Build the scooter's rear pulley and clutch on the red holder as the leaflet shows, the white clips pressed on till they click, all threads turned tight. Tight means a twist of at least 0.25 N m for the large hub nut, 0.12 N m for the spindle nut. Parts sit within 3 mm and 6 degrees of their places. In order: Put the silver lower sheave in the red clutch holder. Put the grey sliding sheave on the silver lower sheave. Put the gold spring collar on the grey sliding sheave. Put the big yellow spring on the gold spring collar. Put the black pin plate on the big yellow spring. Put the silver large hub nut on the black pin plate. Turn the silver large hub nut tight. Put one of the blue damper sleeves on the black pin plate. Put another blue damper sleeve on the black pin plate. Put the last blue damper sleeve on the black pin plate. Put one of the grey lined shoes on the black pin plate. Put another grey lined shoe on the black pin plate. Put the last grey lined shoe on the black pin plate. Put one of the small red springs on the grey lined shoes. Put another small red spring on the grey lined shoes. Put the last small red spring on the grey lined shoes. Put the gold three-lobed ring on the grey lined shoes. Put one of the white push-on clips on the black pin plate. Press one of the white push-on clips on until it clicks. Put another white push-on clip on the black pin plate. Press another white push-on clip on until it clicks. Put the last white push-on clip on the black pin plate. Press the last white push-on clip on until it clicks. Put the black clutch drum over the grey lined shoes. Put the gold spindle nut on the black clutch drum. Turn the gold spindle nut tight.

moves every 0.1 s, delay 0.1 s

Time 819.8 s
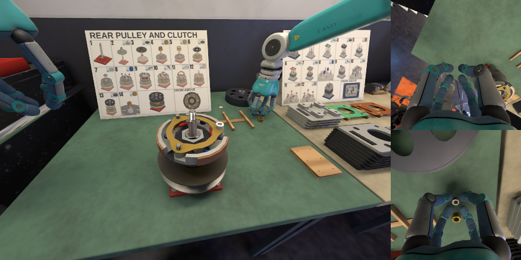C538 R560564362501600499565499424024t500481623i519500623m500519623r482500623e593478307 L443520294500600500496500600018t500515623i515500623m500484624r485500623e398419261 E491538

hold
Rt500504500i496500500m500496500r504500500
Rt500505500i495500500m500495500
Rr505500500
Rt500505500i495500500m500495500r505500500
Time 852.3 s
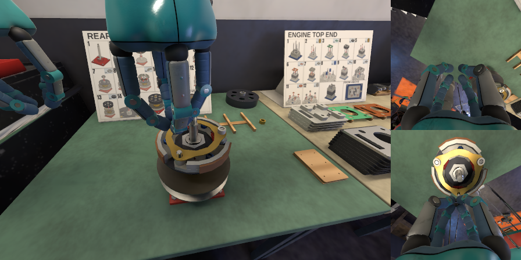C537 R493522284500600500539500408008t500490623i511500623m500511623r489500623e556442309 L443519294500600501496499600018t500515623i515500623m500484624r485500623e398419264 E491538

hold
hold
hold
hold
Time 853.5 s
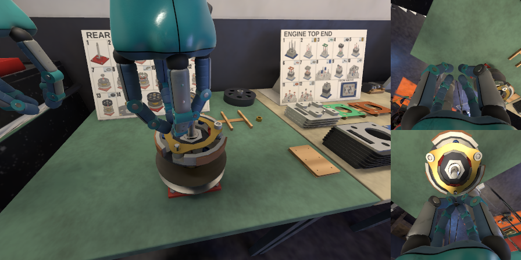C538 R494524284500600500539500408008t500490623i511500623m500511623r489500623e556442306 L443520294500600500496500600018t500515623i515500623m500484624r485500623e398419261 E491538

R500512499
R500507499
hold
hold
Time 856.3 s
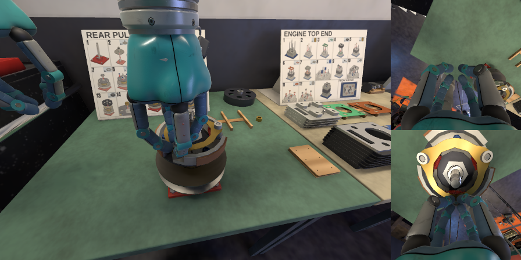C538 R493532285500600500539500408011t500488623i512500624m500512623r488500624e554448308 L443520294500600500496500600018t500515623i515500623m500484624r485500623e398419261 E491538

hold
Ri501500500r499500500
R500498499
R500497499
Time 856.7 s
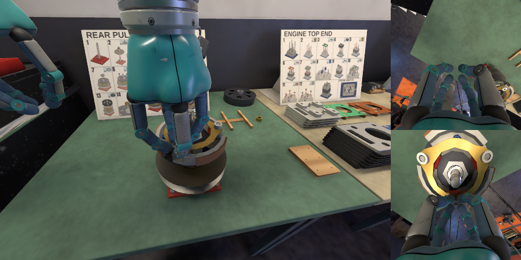C538 R493532285500600500539500408013t500487623i514500624m500514623r487500623e554448308 L443520294500600500496500600018t500515623i515500623m500484624r485500623e398419261 E491538

Rt500499501m500501500
hold
Rt500499500
hold
Rt500506500i494500500m500495500r505500500
Rt500505500
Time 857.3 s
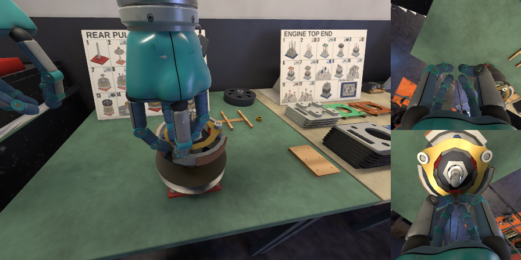C538 R493531284500600500539500408015t500486623i514500624m500514623r486500623e554447307 L443520294500600500496500600018t500515623i515500623m500484624r485500623e398419261 E491538

Rt500505500i494500500m500494500r506500500
Rt500502499i497500498m500498499r502500499
Rt500518488i473500481m500475482r525500482
Rt500532473i458500456m500460458r541500457
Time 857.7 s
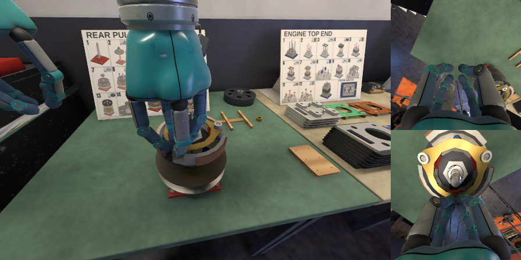C538 R493531285500600500539500408009t500489624i511500624m500511624r489500624e554447307 L443520294500600500496500600018t500515623i515500623m500484624r485500623e398419261 E491538

Rt500537462i455500439m500457442r544500441
Rt500532466i458500442m500459445r541500444
Rt500533465i458500441m500459444r542500443
R501502499t500533464i458500439m500459442r542500441
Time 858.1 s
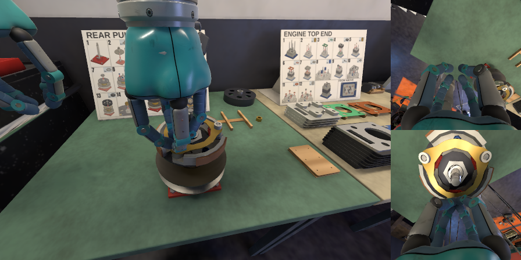C538 R493531285500600500539500408000t500494621i508500622m500507622r492500622e554447307 L443520294500600500496500600018t500515623i515500623m500484624r485500623e398419261 E491538

R501503499
R501505499
R501507499
R501509499
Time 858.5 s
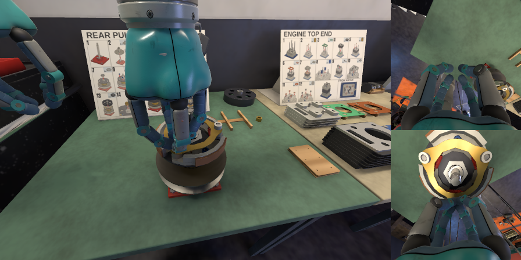C538 R493531285500600500539500408000t500494621i508500622m500508622r492500622e554447308 L443520294500600500496500600018t500515623i515500623m500484624r485500623e398419262 E491538

R501510499
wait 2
R501507500
R501505500
R501503499
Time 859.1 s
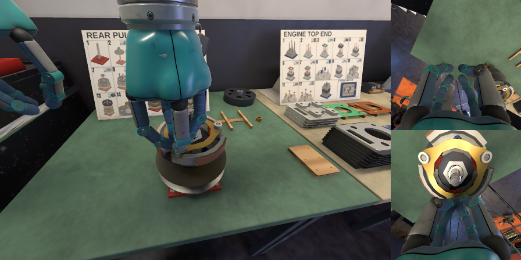C538 R493531285500600500539500408000t500494621i508500622m500508622r492500622e554447308 L443520294500600500496500600018t500515623i515500623m500484624r485500623e398419262 E491538

R501501499
hold
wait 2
R500499499
hold
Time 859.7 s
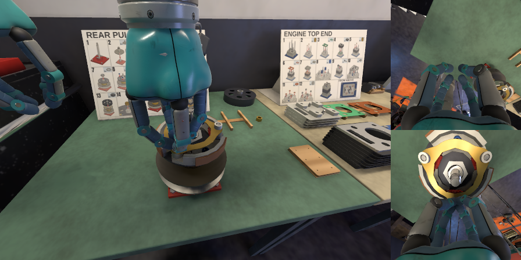C538 R493531285500600500539500408000t500494621i508500622m500507622r492500622e554447307 L443520294500600500496500600018t500515623i515500623m500484624r485500623e398419261 E491538

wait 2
Rt500532467i458500444m500460446r541500445
Rt500521482i467500468m500468469r532500469
Rt500501497i492500493m500493494r508500494
Rt500490502i508500501m500509501r492500501
Rt500489502i510500501m500511501r490500501
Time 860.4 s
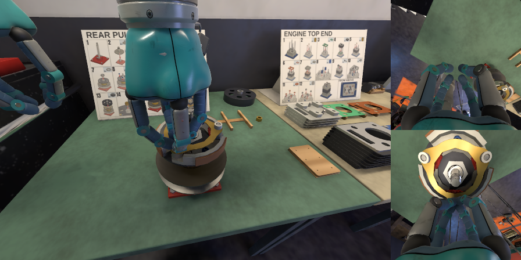C538 R493531285500600500539500408001t500493620i508500622m500508621r492500621e554447307 L443520294500600500496500600018t500515623i515500623m500484624r485500623e398419261 E491538

Rt500491503m500510502r490500502
Ri505500501m500505501r495500501
Rm500501501
R500497500
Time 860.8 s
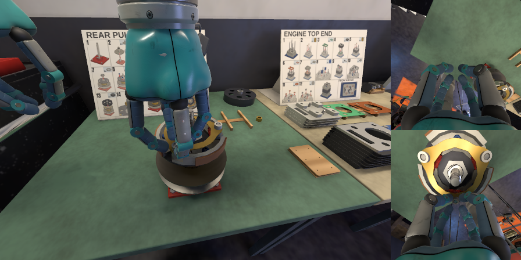C538 R493531284500600500539500408020t500483623i517500623m500517622r483500623e554447307 L443520294500600500496500600018t500515623i515500623m500484624r485500623e398419261 E491538

R501493499
R501487499
R500482499
R500483499
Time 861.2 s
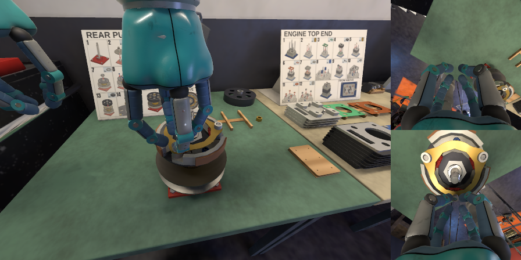C538 R493528284500600500539500408020t500483623i517500623m500517623r483500623e555446307 L443520294500600500496500600018t500515623i515500623m500484624r485500623e398419261 E491538

R500490499
hold
hold
hold
R508495504500502500500
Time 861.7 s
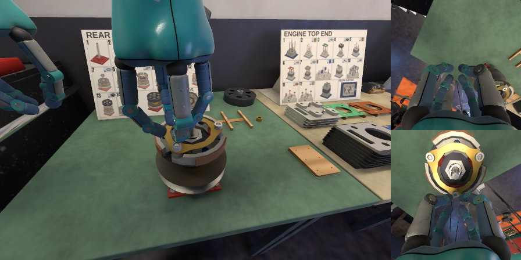C538 R493524284500600500539500408020t500483623i517500623m500517623r483500623e556443307 L443520294500600500496500600018t500515623i515500623m500484624r485500623e398419261 E491538

R517492510500505500500
R528493517500509500500
R537495523500513500500
R541496526500517500500
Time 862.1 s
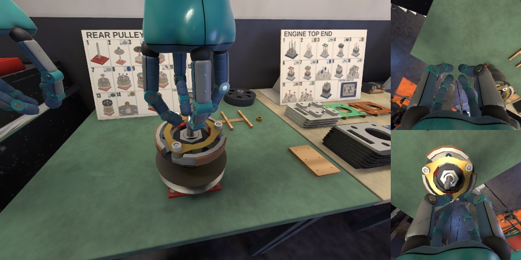C538 R500522289500600500532500405020t500483623i517500623m500517623r483500623e564442307 L443520294500600500496500600018t500515623i515500623m500484624r485500623e398419261 E491538

R543497527500519500500
R543496527501521500500
R543497527501521499500e543494488
R543497526500520499500
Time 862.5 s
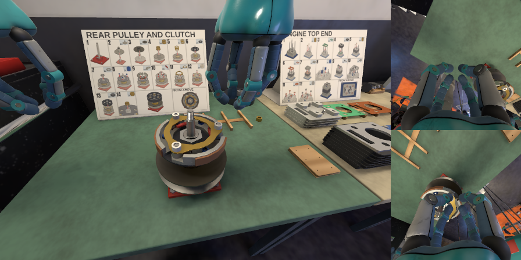C538 R518521301500600500504500400020t500483623i517500623m500517623r483500623e585441305 L443520294500600500496500600018t500515623i515500623m500484624r485500623e398419261 E491538

R542497526500519500500
R538497524500516500500
R533497520500511499500
R525497515500507499500
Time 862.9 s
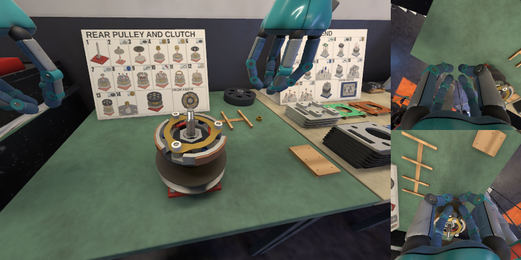C538 R536520313500600500476500403020t500483623i517500623m500517623r483500623e602440299 L443519294500600500496500600018t500515623i515500623m500484624r485500623e398419261 E491538

R517498510500505500500
R509499505
hold
hold
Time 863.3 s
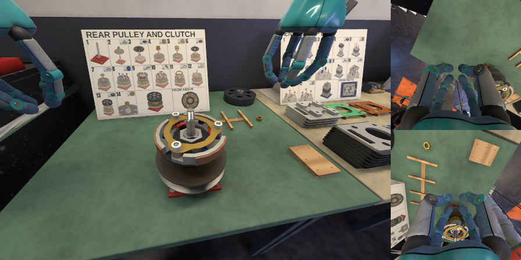C538 R544520318500600499468499405020t500483623i517500623m500517623r483500623e608441296 L443519294500600500496500600018t500515623i515500623m500484624r485500623e398419261 E491538

hold
hold
B500500501
B502500508
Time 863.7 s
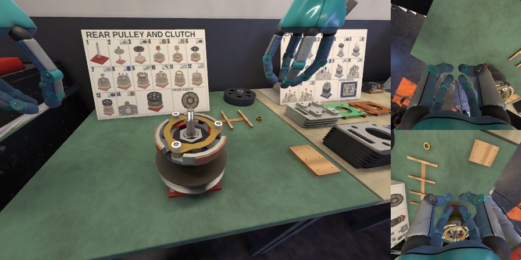C538 R544520318500600500468500405020t500483623i517500623m500517623r483500623e608441296 L443519294500600500496500600018t500515623i515500623m500484624r485500623e398419261 E491538

B504500523
R499499500 B506501541
L499499499 B509502553
R498499501 B511503561
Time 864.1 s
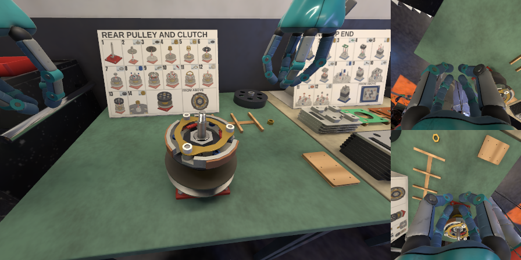C538 R544520318500600500468500405020t500483623i517500623m500517623r483500623e610441294 L443519294500600501496499600018t500515623i515500623m500484624r485500623e399419263 E491538

L499500501 B512505564
B512507562
L499499499 B511510551
B509512539
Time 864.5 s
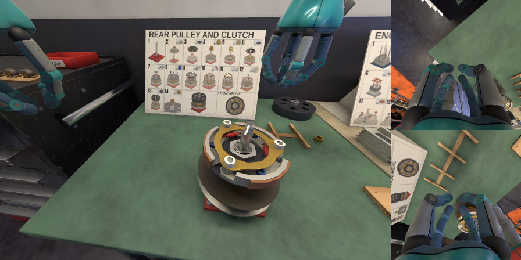C538 R544520318500600500468500405020t500483623i517500623m500517623r483500623e609441294 L442520294500600500496500600018t500515623i515500623m500484624r485500623e399419263 E491538

L501498500 B508514528
B506515519
R502498498 L501498499
hold
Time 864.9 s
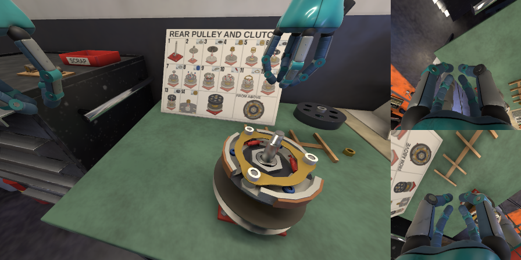C538 R544520318500600499468500405020t500483623i517500623m500517623r483500623e608441296 L442520294500600500496500600018t500515623i515500623m500484624r485500623e398419261 E491538

hold
hold
hold
hold
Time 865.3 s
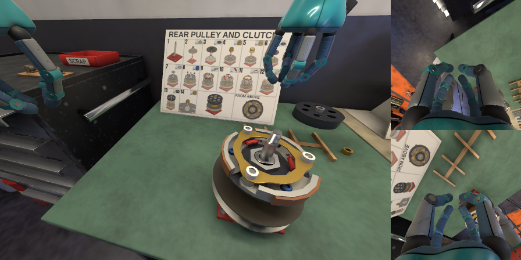C538 R544520318500600500468500405020t500483623i517500623m500517623r483500623e608441296 L443519294500600500496500600018t500515623i515500623m500484624r485500623e398419261 E491538

hold
hold
hold
hold
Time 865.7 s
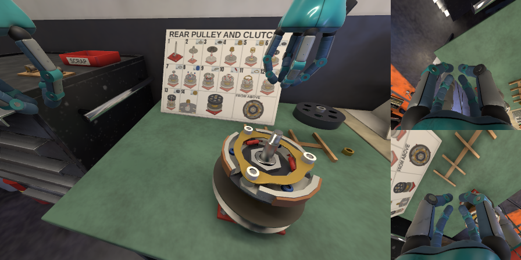C538 R544520318500600500468500405020t500483623i517500623m500517623r483500623e608441296 L443519294500600500496500600018t500515623i515500623m500484624r485500623e398419261 E491538

R509498503500501500500t500495500i505500500m500505500r495500500 B500500500
R519498509t500491500i509500500m500509500r491500500
R530497514500503500500
R540498520500505500500 L501499500
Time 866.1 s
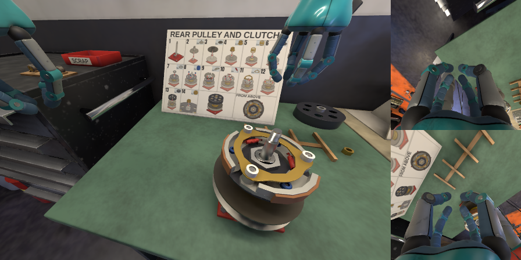C538 R550519321500600500467500406031t500477623i522500623m500522623r478500623e611441295 L443519294500600501496499600018t500515623i515500623m500484624r485500623e398419261 E491538

R545498523500505500500
R547497523501505500500 L501499500
R546496522501506500500
R545497522500507500500e512501488
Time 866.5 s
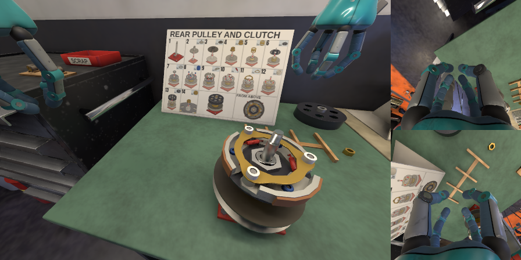C538 R569519331500600500459500409038t500474623i526500623m500525623r474500623e621443287 L443519294500600500496500600018t500515623i515500623m500484624r485500623e398419261 E491538

R545497523500507499500
R546497524501508499500
R545502523501508500500
R543509522500507500500 L500498498
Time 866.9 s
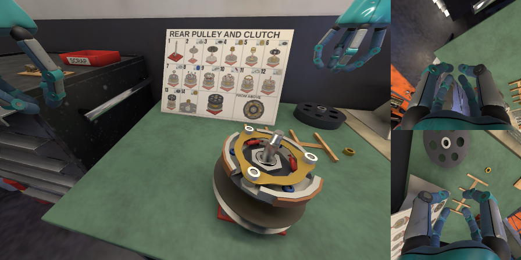C538 R589518342500600500449500414038t500474623i526500623m500526623r474500623e625444283 L443519294500600500496500600018t500515623i515500623m500484624r485500623e398419261 E491538

R537521520500506500500
R531531517501506499500
R527538514501506499500 L499499499
R523540512501506500500
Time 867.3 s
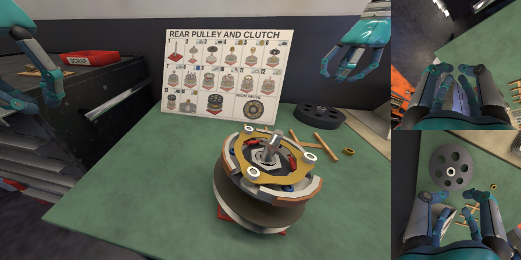C538 R604529350500600500441500419038t500474623i526500623m500526623r474500623e626450285 L443519294500600500496500600018t500515623i515500623m500484624r485500623e398419261 E491538

R519537510501505500500
R517532508500503500500
R513524506500502500500e493515509
R508516504e494508506
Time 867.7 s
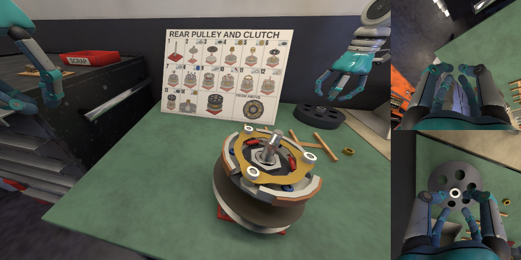C538 R612545355500600499436499423038t500474623i526500623m500526623r474500623e623460290 L443519294500600500496500600018t500515623i515500623m500484624r485500623e398419261 E491538

R504507502e497505503
hold
hold
R500498499
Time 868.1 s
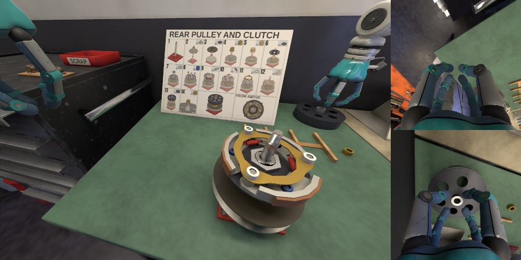C538 R614549356500600500436500423038t500474623i526500623m500526623r474500623e621463292 L443520294500600500496500600018t500515623i515500623m500484624r485500623e398419261 E491538

R499500498
R495505497
R491511496500499499500
R492514497
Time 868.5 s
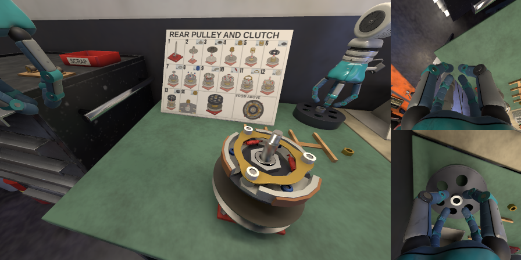C538 R613551355500600500436500423038t500474623i526500623m500526623r474500623e621463292 L443520294500600500496500600018t500515623i515500623m500484624r485500623e398419261 E491538

R497513498
R500507499
hold
R500499499
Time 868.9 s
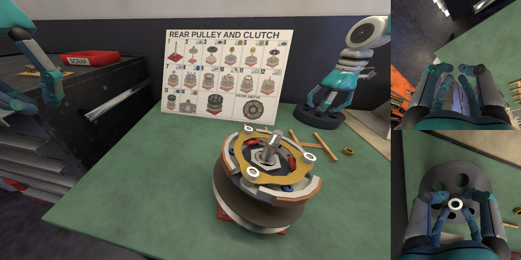C538 R611556355501600500436500423038t500474623i526500623m500526623r474500623e620466293 L443520294500600500496500600018t500515623i515500623m500484624r485500623e398419261 E491538

hold
Rt500505500i496500500m500496500r503500500
Rm500495500r504500500
Rt500505500i495500500
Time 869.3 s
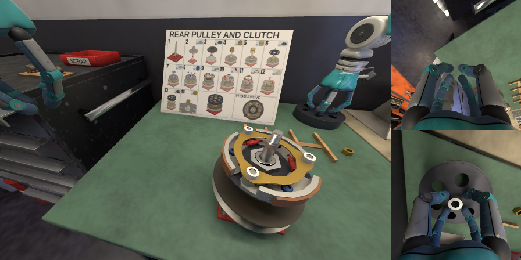C538 R611556355501600500436500423034t500476623i524500623m500524623r475500623e620466293 L443520294500600500496500600018t500515623i515500623m500484624r485500623e398419261 E491538

Rt500505500i495500500m500495500r504500500
Rt500505500i495500500m500495500r504500500
Rt500501500i495500500m500495500r504500500
Ri495500500m500495500r504500500
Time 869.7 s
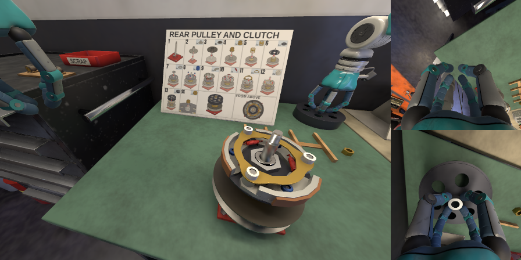C538 R611556355501600500436500423025t500481624i519500623m500519623r480500623e620466293 L443520294500600500496500600018t500515623i515500623m500484624r485500623e398419261 E491538

Rt500502499i499500500m500499500r501500500
Rt500513494i485500492m500485492r514500493
Rt500523487i472500482m500473482r527500483
Rt500529481i465500472m500465472r536500473
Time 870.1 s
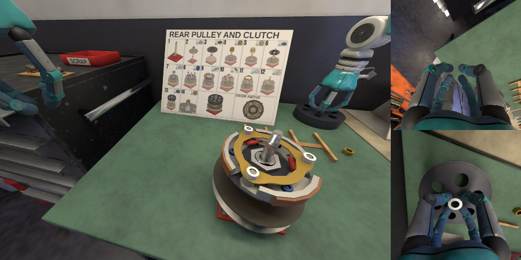C538 R611556355501600500436500423022t500481623i517500623m500517623r481500623e620466293 L443520294500600500496500600018t500515623i515500623m500484624r485500623e398419261 E491538

Ri466500474m500466474r535500474
Ri468500475
Rt500527482
hold
